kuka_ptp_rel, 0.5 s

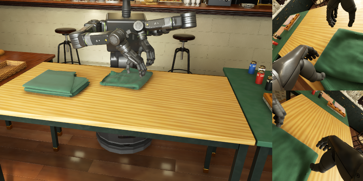R joints 99 16 -76 70 98 -71 -16, 582 26 874, -13 -3 -99, 34 94 -7, 60, tips 15 9 124, 21 84 125, 4 85 125, -13 85 122, -27 86 109. L joints 121 29 -98 133 79 -101 140, 399 92 875, 0 -14 -99, -80 -59 9, 60, tips 15 -9 124, 21 -84 125, 4 -84 125, -13 -85 122, -27 -87 109. Torso joints 159. Base. Camera 1815 -90 1339, -90 9 -42, 9 100 2

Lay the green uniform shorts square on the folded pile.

R: PTP_REL {A1 -0.60, A2 -3.73, A3 -0.79, A4 -4.20, A5 -0.58, A6 0.21, A7 -0.55}
L: PTP_REL {A1 0.37, A2 1.22, A3 -4.16, A4 -2.19, A5 1.83, A6 -0.59, A7 9.00}
